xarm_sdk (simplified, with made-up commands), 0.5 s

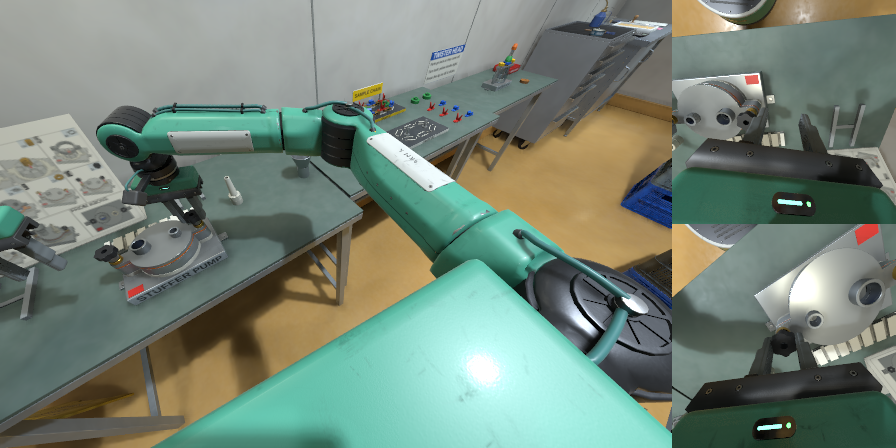R 610 99 115, 0 0 -100, 21 98 0, 32. L 549 341 161, 0 0 -100, 11 99 0, 46. Base. Camera 124 -33 521, 56 -31 -77, -48 -88 0
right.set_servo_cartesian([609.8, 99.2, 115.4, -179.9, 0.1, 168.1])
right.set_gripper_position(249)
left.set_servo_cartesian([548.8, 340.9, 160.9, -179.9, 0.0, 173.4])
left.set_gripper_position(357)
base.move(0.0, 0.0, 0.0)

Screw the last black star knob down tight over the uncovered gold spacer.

right.set_servo_cartesian([609.5, 97.5, 115.2, -179.9, 0.1, 136.6])
right.set_gripper_position(10)
left.set_servo_cartesian([549.1, 340.7, 161.1, -179.9, 0.0, 173.5])
base.move(-0.1, 0.0, 0.0)
